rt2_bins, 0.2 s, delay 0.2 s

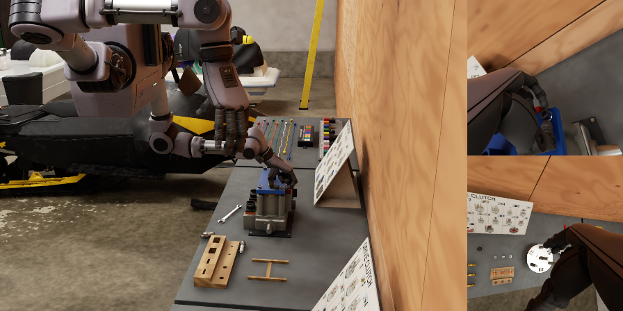R 377 -456 1452, -40 23 -89, 71 -54 -46, 96, tips 15 -12 123, 26 105 124, 5 106 125, -16 106 122, -40 102 103. L 442 373 973, 0 0 -100, -97 -26 0, 10, tips 16 -29 108, 22 -64 110, 5 -43 74, -11 -40 66, -27 -37 59. Base. Camera 575 -1444 1753, -16 93 -33, 99 16 -2

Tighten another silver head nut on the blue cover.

0 128 128 128 128 128 128 0 128 128 128 128 128 128 128 128 128 128 128 128 128 128 128 127 128 128 128 128 192 228 128 128 128 128 128 128 128 128 128 128 128 128 128 128 128 128 128 128
